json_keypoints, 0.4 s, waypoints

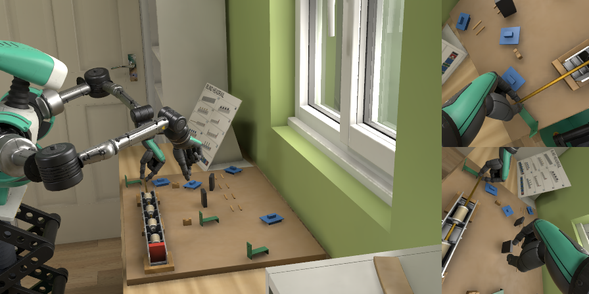R 603 -210 139, 15 -5 -99, 29 96 0, 11, tips 14 29 124, 16 66 125, 7 43 74, -10 41 65, -22 39 60. L 484 54 47, -50 -2 -86, -86 -3 50, 0, tips 15 -38 124, 16 -54 126, 7 -45 62, -10 -43 56, -22 -42 51. Base. Camera 435 -1712 686, 17 94 -30, 98 -19 -4
{"right": {"points": [584.4, -203.9, 257.4, 598.2, -224.4, 139.0, 607.1, -194.7, 138.9], "thumb": [14.4, 28.6, 124.4], "index": [15.5, 65.6, 125.0], "middle": [6.5, 43.5, 74.1], "ring": [-9.8, 40.7, 65.5], "little": [-21.5, 38.8, 59.5]}, "left": {"points": [543.8, 56.6, 151.2, 474.9, 53.5, 52.4, 492.2, 54.1, 42.4], "thumb": [14.9, -37.9, 123.8], "index": [16.2, -54.2, 125.9], "middle": [6.7, -45.2, 62.3], "ring": [-9.9, -43.2, 55.8], "little": [-21.9, -42.0, 51.0]}, "base": [0.0, 0.0, 0.000]}

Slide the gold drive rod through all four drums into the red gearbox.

{"right": {"points": [584.8, -207.4, 256.8, 599.7, -227.6, 138.4, 608.0, -197.7, 138.4], "thumb": [14.5, 28.5, 124.5], "index": [15.4, 65.5, 125.0], "middle": [6.5, 43.6, 73.8], "ring": [-9.9, 40.8, 65.5], "little": [-21.3, 38.8, 59.6]}, "left": {"points": [543.9, 14.6, 151.5, 475.2, 11.3, 52.7, 492.4, 11.8, 42.7], "thumb": [14.8, -45.9, 121.1], "index": [17.3, -45.5, 123.0], "middle": [6.8, -45.2, 62.1], "ring": [-10.2, -42.6, 55.9], "little": [-21.5, -42.0, 51.1]}}
